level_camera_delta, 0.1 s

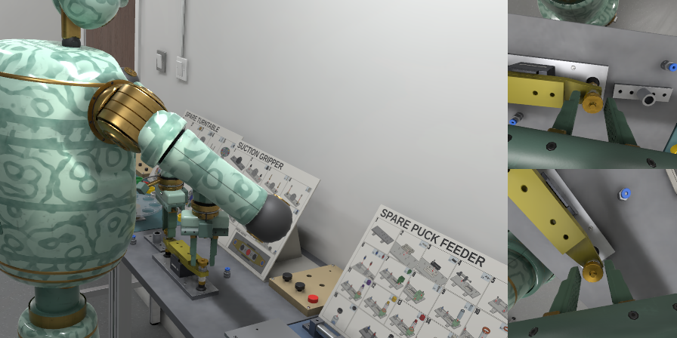R -77 652 1334, 0 100 0, 99 0 13, 34. L -181 652 1504, 0 100 0, -43 0 90, 34. Base. Camera 741, 2 30 96, 100 -7 0

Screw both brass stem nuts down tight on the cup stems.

R500500500500455500466 L500500500500455500466
